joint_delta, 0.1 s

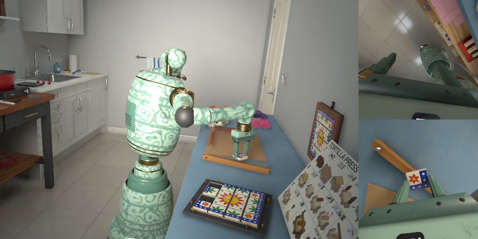R joints 105 122 -89 117 -128 115 42, 241 -575 71, 1 0 -100, -100 -9 -1, 49. L joints 118 86 -80 138 161 -134 106, 320 340 166, 0 0 -100, 0 -100 0, 110. Torso joints 247. Base. Camera -612 -1573 569, 44 86 -26, 90 -44 7

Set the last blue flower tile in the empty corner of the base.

R497565503472489507495490 L496500498500493505496500 T502 B500500500
